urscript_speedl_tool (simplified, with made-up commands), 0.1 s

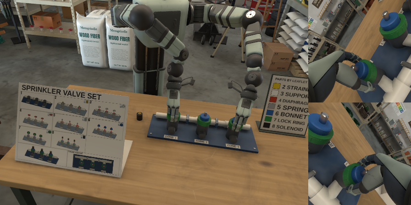R 114 614 761, -1 100 0, -8 0 -100, 55, tips 10 2 104, 20 70 106, 5 69 105, -8 36 47. L 381 614 720, -1 100 0, 40 1 92, 68, tips 13 1 105, 20 -79 106, 5 -79 106, -8 -34 54. Base. Camera 707, 3 58 81, 100 -4 0

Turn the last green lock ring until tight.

right: speedl(in_tool([0.004, 0.000, 0.004, 0.02, -0.02, -0.96]), a=5)
right: rq_move(80)
right: set_thumb([0.000, -0.010, 0.003])
right: set_index([0.000, 0.014, 0.000])
right: set_middle([-0.001, 0.012, 0.000])
right: set_ring([0.000, 0.000, 0.000])
left: speedl(in_tool([0.000, 0.000, 0.000, -0.01, 0.01, -1.88]), a=5)
left: rq_move(43)
left: set_thumb([0.000, 0.000, 0.000])
left: set_index([0.000, 0.000, 0.000])
left: set_middle([0.000, 0.000, 0.000])
left: set_ring([0.000, 0.000, 0.000])
set_base([0.000, 0.000, 0.00])
